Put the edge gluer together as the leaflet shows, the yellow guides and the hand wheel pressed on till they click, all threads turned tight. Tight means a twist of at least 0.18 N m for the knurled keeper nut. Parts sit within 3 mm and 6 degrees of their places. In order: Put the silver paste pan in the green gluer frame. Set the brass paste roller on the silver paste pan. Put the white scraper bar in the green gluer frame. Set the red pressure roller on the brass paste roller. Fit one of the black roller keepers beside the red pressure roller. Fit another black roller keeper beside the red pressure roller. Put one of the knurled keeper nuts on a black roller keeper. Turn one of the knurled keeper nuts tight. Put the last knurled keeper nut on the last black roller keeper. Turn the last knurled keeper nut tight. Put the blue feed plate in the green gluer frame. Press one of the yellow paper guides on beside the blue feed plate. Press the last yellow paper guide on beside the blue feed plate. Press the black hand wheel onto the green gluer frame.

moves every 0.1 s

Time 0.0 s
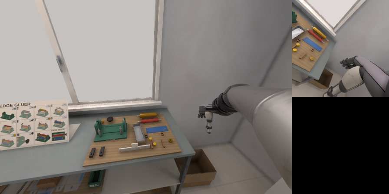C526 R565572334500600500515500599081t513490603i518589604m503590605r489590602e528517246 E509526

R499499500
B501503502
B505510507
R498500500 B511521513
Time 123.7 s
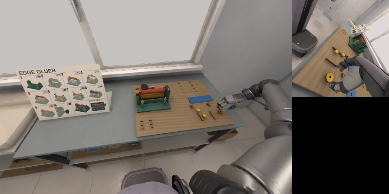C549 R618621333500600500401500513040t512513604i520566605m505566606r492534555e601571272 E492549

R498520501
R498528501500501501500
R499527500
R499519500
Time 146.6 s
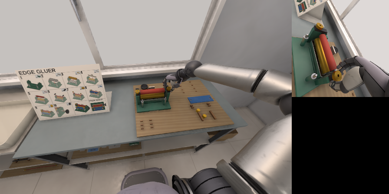C549 R535602357501600499436501577036t513515604i520563605m505563605r492534555e586539278 E492549

R502499500501433501500
R501499500501428501500
R499498500501424501500
R498498499501421502500
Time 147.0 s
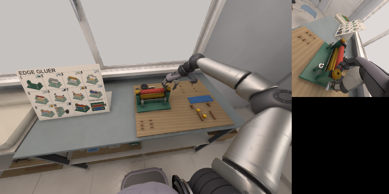C549 R536602358502600499401502510036t513515604i520563605m506563605r492534555e585552288 E492549

R497498499500421502500t500503500i500497500m500496500
R497499499500425502500t500511500i500490500m500489500
R498499498500433501500t500504500i499499500m500498499
R498499498500452500500i500499500m500498499
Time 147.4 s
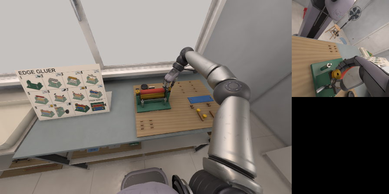C549 R536602358500600500424500435025t513521604i520558605m506558605r492534555e567556302 E492549

Rt500500499i500499500m500498500
Rt501508498i500494499m499494499r500500499
Rt501515497i499492499m499492498r500500498
Rt501516496i499493498m499493497r500500497
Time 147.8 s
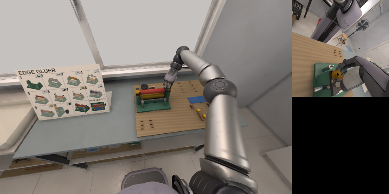C549 R536602357500600500435500424019t512523604i520555605m505554605r492534554e560558305 E492549

R499498499500500500500t502514497
Rt502515496i499493498m500493497r500500498
Rm500493498r500500498
Rr500500498
R499499498500508500500
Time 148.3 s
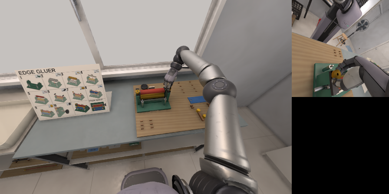C549 R536602358500600500435500424019t512523604i520555605m505554605r492534550e560558305 E492549

R500499499500526499500r500500498
R500499499500546499500e547492476
R500499499500563499500
R500499499501572500500t502516495m500493497r500501499
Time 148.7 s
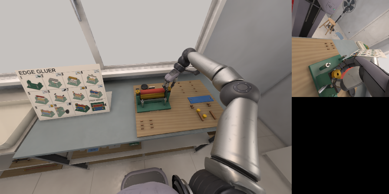C549 R536602358502600500407501464019t512523604i520555605m505554605r492534549e571556300 E492549

R500499498501577501500t502517495i499492498m500492497
R499499498501578501500r500501499e549486451
R499499498501576502500t502516495r500501499
R498499499501572502500
